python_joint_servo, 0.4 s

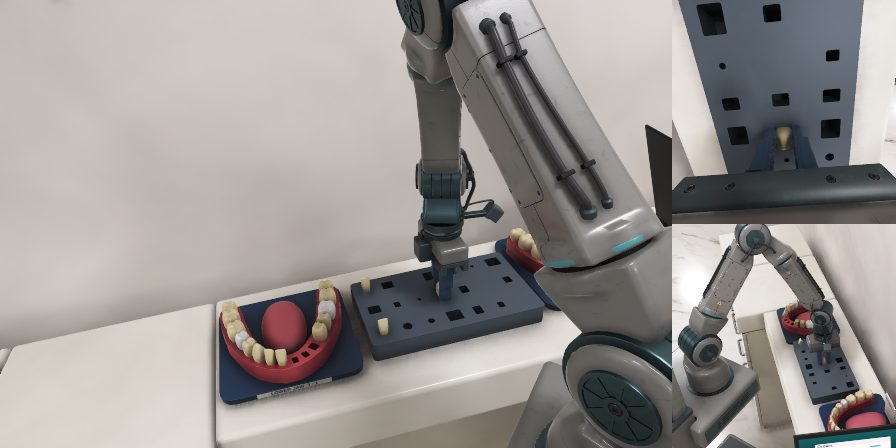R joints 18 34 -25 124 31 28 66, 379 -261 50, 0 0 -100, -73 68 -1, 20. Torso joints 532. Base. Camera 78 379 627, 54 -66 -52, -81 -58 -11
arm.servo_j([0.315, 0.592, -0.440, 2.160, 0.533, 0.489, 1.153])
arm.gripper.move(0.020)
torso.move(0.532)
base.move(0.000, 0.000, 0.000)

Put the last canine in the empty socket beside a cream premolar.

arm.servo_j([0.298, 0.570, -0.461, 2.162, 0.516, 0.510, 1.168])
arm.gripper.move(0.000)
